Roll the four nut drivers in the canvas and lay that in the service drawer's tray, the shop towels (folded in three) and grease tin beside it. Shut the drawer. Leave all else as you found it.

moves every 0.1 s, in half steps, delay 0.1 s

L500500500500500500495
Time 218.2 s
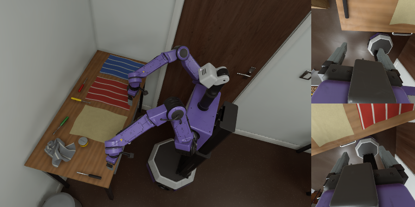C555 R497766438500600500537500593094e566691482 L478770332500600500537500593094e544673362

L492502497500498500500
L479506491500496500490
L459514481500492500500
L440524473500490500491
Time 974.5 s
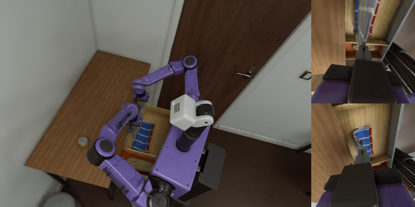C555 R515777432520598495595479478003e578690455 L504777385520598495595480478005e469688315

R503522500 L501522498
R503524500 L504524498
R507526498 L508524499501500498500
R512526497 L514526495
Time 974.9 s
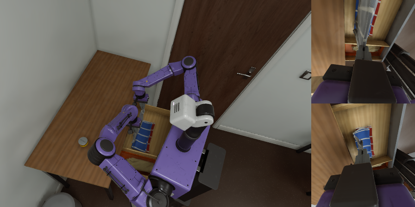C555 R515781432520598495595479478003e577691455 L504781385520598495595479478005e469690316

R521528496501500498500 L521528493500502497500e499520507
R525530494500500497500 L526532493e501520508
R532532492 L532532492500500497500e503524512
R537534491500500497500 L536534490500500497500
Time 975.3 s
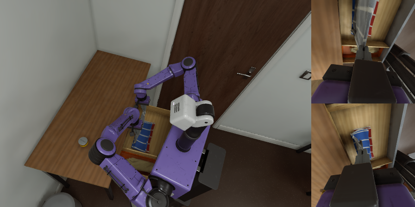C555 R519786431521598495595478478003e578692456 L508786384521598495595478478005e469693317

R540534491500500497500 L540534491
R539532492 L540532491500500497500
R537532491500500497500 L537530491
R533530493 L533530490500500497500
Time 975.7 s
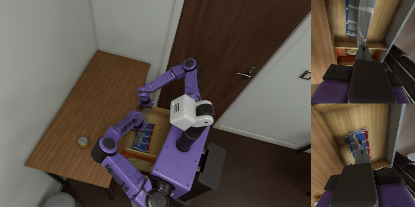C555 R526792430522597494595477478003e581696456 L515792383523597495595476478005e471696320

R529530492500500497500 L529530492
R528528494 L529528492
R528528494 L529528492498500499500
R528528494501502498500 L526528493
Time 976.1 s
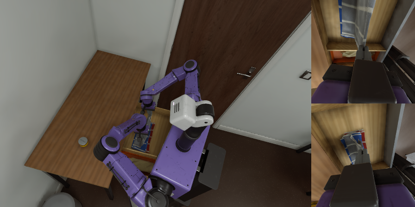C555 R531798428524597494595476478003e584698456 L521798382524597495594476478005e473698323

R528528494 L526528493
R525526494500500497500 L525526494501500498500e505524509
R525524494 L523526493e499528502
R523524493 L523524493e496536499
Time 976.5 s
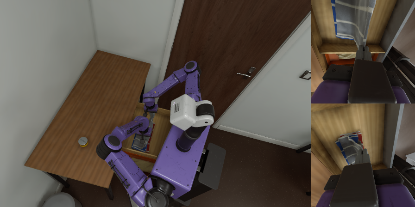C555 R536803427525597494594475478003e586701456 L526803381525597494594475478005e474701325

R522522494 L523522493e499536502
R521520496 L519518495498500499500e500532500
R515516497 L517516495e502526501
R512512497 L512512497e500522500
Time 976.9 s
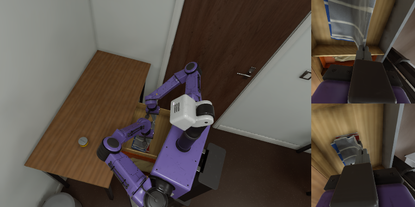C555 R540807426525597494594474478003e587703456 L529807380525597494594474478005e474708325

R508508499 L510508497e500518500
R506506499
L501502498
hold
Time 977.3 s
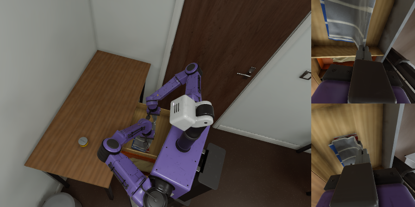C555 R541809426525597494594475478003e589704456 L531808379526597494594474478005e474711325

hold
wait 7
R500502500 L500502500
L498504499
R500504500 L498506499
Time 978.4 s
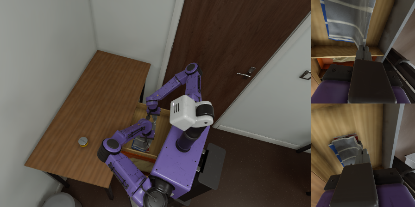C555 R541809426525597494594475478003e589704456 L531808379525597494594474478005e474711325

R497506500 L498508499500498503500
R497508500502500501500 L496510499
R494510501 L494510501500500503500
R493512502502500504500 L490512500502500504500e500512500
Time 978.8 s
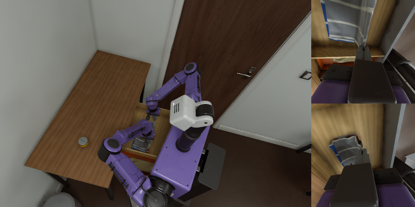C555 R541810426525597494594475478003e587704457 L531810379524597494594475479005e475712326

R488514503 L489514501501500506500e498516496
R485514503501500506500 L483514502501500506500e497516495
R481514505502500507500 L479514504502500507500e497516495
R478516506502500507500 L478518503502500507500e497514495
